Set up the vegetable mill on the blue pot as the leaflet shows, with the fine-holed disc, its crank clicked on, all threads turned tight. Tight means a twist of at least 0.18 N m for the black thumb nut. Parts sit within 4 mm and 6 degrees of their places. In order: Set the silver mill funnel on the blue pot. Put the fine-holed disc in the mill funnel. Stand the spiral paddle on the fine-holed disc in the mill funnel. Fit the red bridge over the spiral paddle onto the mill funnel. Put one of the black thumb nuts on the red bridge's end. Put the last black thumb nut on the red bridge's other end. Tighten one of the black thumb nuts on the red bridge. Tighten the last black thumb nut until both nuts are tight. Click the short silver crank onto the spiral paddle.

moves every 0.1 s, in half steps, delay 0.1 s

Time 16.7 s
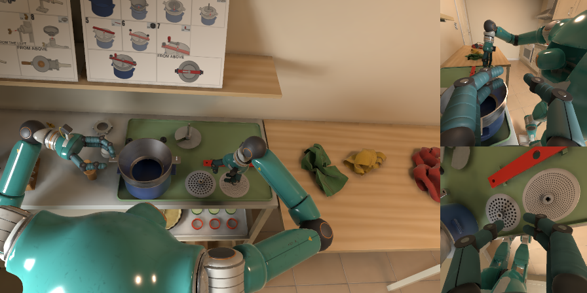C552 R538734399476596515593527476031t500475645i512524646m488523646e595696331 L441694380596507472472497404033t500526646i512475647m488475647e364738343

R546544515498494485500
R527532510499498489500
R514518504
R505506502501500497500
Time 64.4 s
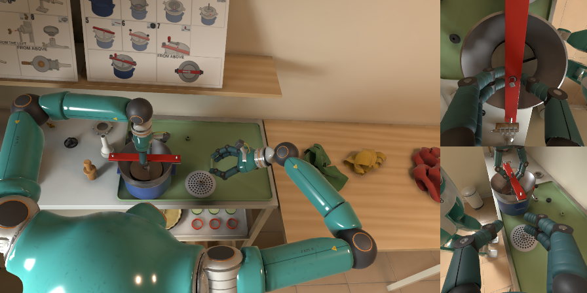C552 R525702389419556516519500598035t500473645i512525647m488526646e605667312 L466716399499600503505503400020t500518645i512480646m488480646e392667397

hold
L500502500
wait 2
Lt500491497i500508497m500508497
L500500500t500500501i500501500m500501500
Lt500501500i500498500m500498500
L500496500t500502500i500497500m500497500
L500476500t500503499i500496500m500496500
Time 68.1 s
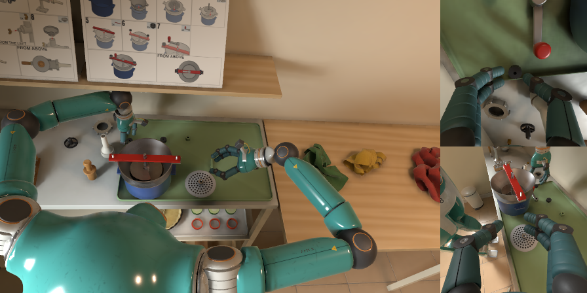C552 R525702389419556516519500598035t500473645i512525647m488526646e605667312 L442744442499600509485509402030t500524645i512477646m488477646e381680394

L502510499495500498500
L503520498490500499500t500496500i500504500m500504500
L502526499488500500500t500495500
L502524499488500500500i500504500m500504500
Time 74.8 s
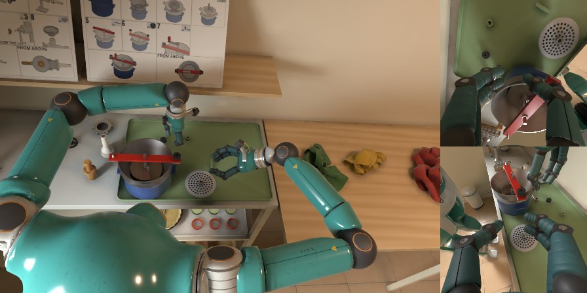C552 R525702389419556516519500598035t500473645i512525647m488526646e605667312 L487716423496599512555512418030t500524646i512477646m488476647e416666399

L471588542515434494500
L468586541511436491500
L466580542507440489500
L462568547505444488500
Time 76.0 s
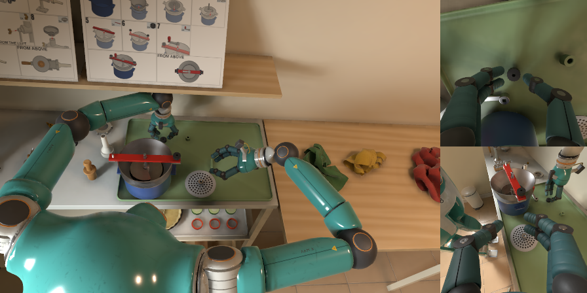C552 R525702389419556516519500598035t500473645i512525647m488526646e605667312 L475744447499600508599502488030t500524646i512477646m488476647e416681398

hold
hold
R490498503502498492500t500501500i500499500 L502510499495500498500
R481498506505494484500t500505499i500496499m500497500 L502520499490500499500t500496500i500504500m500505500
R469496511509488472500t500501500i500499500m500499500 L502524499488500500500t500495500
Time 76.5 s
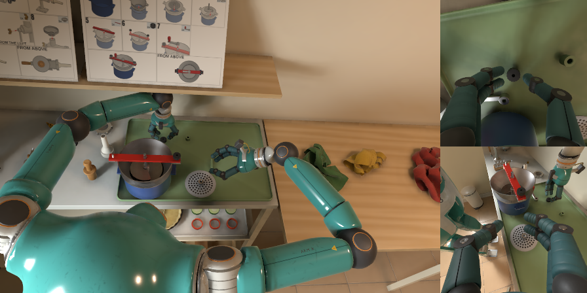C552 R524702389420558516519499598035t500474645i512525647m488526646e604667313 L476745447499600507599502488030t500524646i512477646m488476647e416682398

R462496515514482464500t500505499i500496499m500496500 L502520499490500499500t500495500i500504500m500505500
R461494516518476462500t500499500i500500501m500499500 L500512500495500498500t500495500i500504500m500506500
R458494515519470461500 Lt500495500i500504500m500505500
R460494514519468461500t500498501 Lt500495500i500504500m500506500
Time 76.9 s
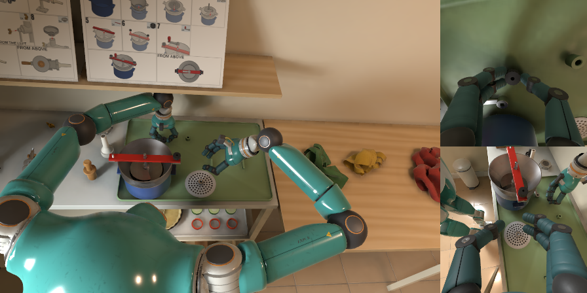C552 R517702392434574513504487599028t500477645i512522646m488523646e601666325 L476749447500600500599500488021t500519646i512481646m488481647e420684397

R460496514518466462500i500501500 Lt500499499i500500501m500502499
R460498514514464464500 Lt500495498i500503499m500504498
R460496514512462464500e442474577 Lt500491496i500506498m500507497
R460496514510462465500 Lt500489496i500508497m500509497
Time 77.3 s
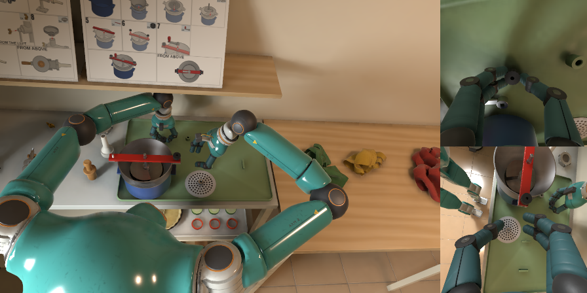C552 R507701395457590508470477593031t500475646i512524647m488523646e588662347 L476749447500600500599500488017t500517645i512482647m488484647e420684397

R460498514510460465500 L500496500
R460502514506460467500 L501488497507500501500t500490496i500508497m500509497
R460502514504458466500 L499474498514496501500
R461508513500460468500 L488470491518480499500
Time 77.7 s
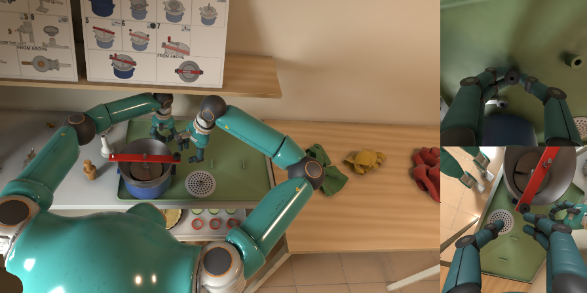C552 R499701398480598504439485578031t500475646i512524647m488523646e572657361 L476747447500600504599501488015t500516645i512483646m488484647e417682398

R465514511500464472500 L476474479520462495500
R474520508500472479500 L464478472523448492500
R484522504499482489500 L455474470524440486500
R495516503499492494500 L441466469521432481500
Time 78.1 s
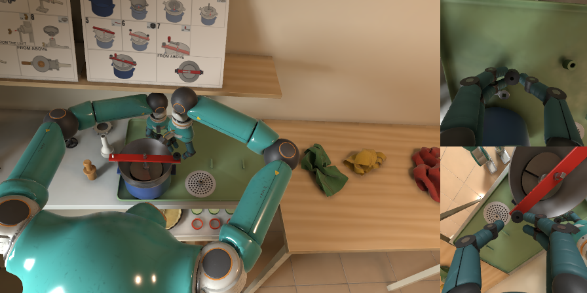C552 R493704400497600501421498562031t500475646i512524647m488523646e562656368 L471742444500598518599498512015t500516645i512483646m488484647e405680398

R498508501 L430454471517424477500
L424446472508418473500
L423444470500416472500
L430446471493412472500
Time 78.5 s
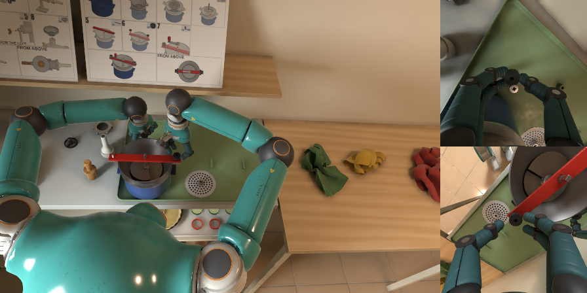C552 R493706401500600500419500559031t500475646i512524647m488523646e560657369 L457733438503595531576478561015t500516645i512483646m488484647e385678395

L442448471489412472500
L456454467486414476500
R500502500500498500500 L466458464485412478500e472480488
L476462461485412481500e481480490
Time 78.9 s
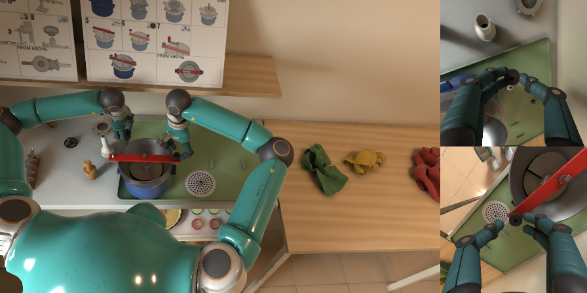C552 R493706401500600500419500559031t500475646i512524647m488523646e560657369 L444722431503596526519473595015t500516645i512483646m488484647e372674390

L483464459484414484500
L491466457485414486500
L496476452486412487500
L501474449485412490500
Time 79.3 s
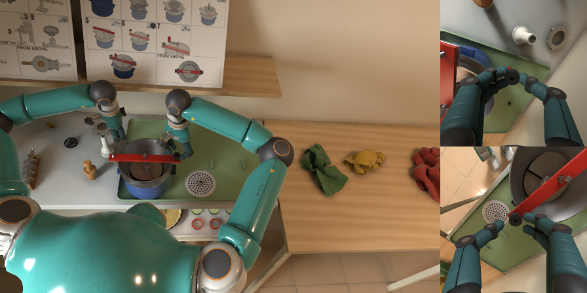C552 R493706401500600500419500558031t500475646i512524647m488523646e560657369 L439714422502599517455486588015t500516645i512483646m488484647e369671388

R500498500 L504474447484414493500e501480502
L506476446485420495500e499462498
L506478446486430496500e498462497
L507480455487448498500e500464496
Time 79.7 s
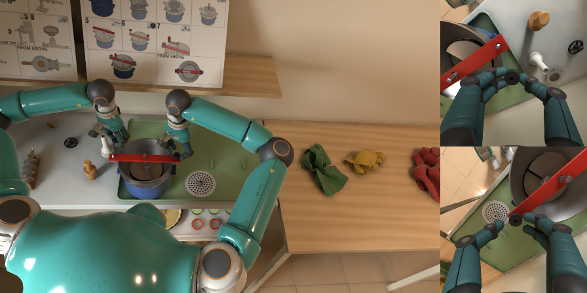C552 R493706401500600500419500558031t500475646i512524647m488523646e560657369 L440708409500600506408498540015t500516645i512483646m488484647e368664388

L505488468490468499500e500468496
L504492482494484501500e501480497
L501498490496492500500
hold
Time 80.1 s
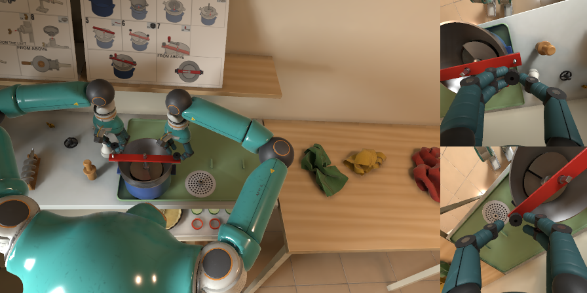C552 R493706401500600500419500558031t500475646i512524647m488523646e560657369 L441706402500600501402500520015t500516645i512483646m488484647e368660388

hold
hold
hold
R499510503500496500500 L494508490
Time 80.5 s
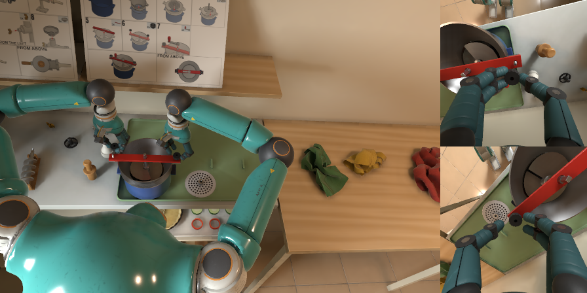C552 R493706401500600500419500558031t500475646i512524647m488523646e560657369 L441706402500600500402500519015t500516645i512483646m488484647e368660387

R500518504500492500500t500501500i500499500 L488516479
R500526504500494500500 L489518481
R499524503 L494514490
R500516500 L500514496
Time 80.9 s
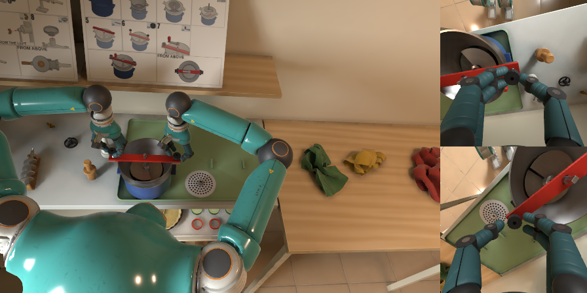C552 R493710402500600500417500555030t500476646i512523647m488523646e560659369 L439709399500600500402500519015t500516645i512483646m488484647e366661386

R502506499 L500514500
L500510500
hold
hold
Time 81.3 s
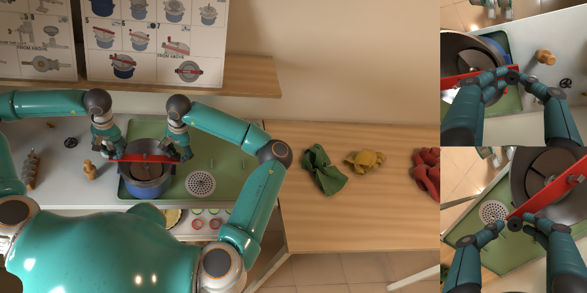C552 R493712401500600500417500555030t500476646i512523647m488523646e560660370 L439711398500600500402500519015t500516645i512483646m488484647e366662386

hold
R500500500500502500500t500505500i500495500m500496501 L500502500500502500500
R500498500500504500500 L500506500500504500500
R500498500500506500500t500505500i500494500m500496500 L500506500500506500500
R501500502500508500500t500505500i500494500m500494500 L500504500500508500500
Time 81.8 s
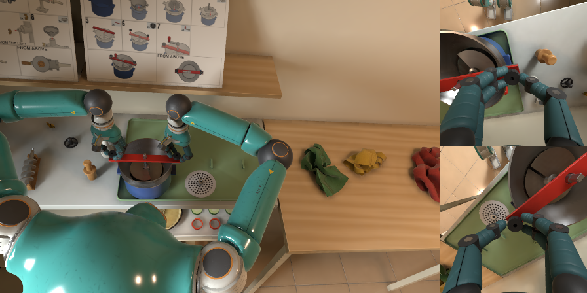C552 R493711401500600500418500557023t500480646i512519647m488520647e560660370 L439712398500600500402500521015t500516645i512483646m488484647e366663386

R500500500500512500500t500505500i500495500m500494500 L500504500500514500500
R500500500500524500500t500505500i500499500 L500504500500524500500
R500502500500560500500t500503499i500497499m500498499e502488499 L501504502500560500500
R500502500500596500500t500507497i500494498m500495498 L503504501500596500500
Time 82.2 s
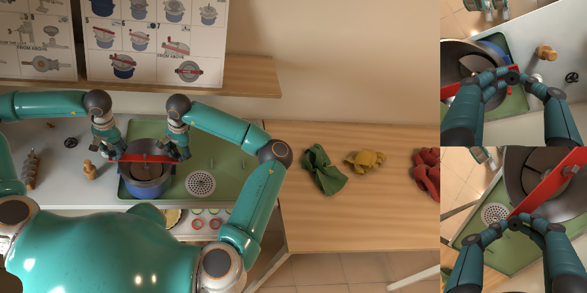C552 R493711402500600500428500569017t500483646i512517647m488517648e560660369 L439712398500600500407500536015t500516645i512483646m488484646e365663386

R499500498500614500500t500510496i500491497m500493497 L503504501500614500500
R500500500499616498500t500511495i500490496m500492496 L503504501500618500500
R500500500499616498500m500492497 L503504501500618500500
R500500500500618500500 L503504498500620500500e504506502
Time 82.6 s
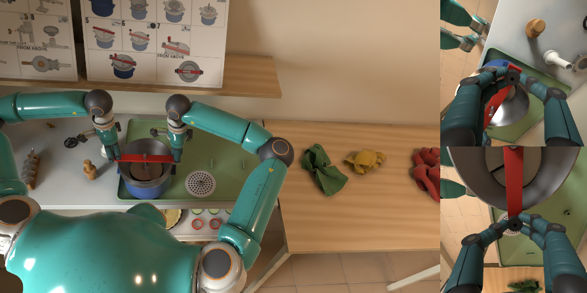C552 R492712401500600500513500599015t500484645i512516647m488516646e560657369 L439712399500600500473500596015t500516645i512484646m488485646e366666387

R500500500500618500500i500491497 L503504498500620500500
R501500502499618498500 L503504498500618500500
R499500503499618498500e496480498 L501504497500618500500
R501500502500618500500 L501504497500618500500
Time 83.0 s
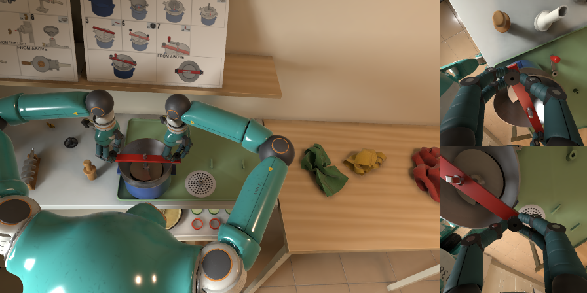C552 R492712402500600500578500562015t500484645i512516646m488516646e559655369 L440712398500600500548500588015t500516645i512484646m488485646e367667388

R501500502500618500500 L501504497500620500500
R501500502499616498500t500507497i500494498m500496498 L500504496500620500500
R501500502499618498500t500508497m500495498 L498504497500620500500
R501500502499618498500t500510496i500493497 L498504497500618500500
